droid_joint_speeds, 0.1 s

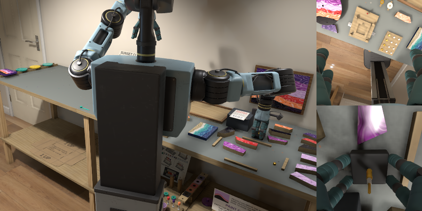R joints 96 63 -124 70 -77 64 24, 498 -482 23, 0 0 -100, -93 36 0, 51, tips 19 -33 130, 19 34 131, -19 33 131, -19 -33 131. L joints 127 2 -113 25 -55 115 -67, 555 133 452, 0 0 -100, 0 -100 0, 112, tips 19 66 131, 19 -66 131, -19 -66 131, -19 66 131. Torso joints 725. Base. Camera -808 -235 649, 91 19 -38, 22 -97 4

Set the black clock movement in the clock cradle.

[0.07, 0.04, 0.01, 0.05, -0.03, 0.07, 0.02, 0.69, 0.000, 0.000, 0.000, 0.000, 0.000, 0.000, 0.000, 0.000, 0.000, 0.000, 0.000, 0.000, 0.00, 0.00, 0.00, 0.00, 0.00, 0.00, 0.00, 0.00, 0.000, 0.000, 0.000, 0.000, 0.000, 0.000, 0.000, 0.000, 0.000, 0.000, 0.000, 0.000, 0.000, 0.000, 0.000, 0.00]
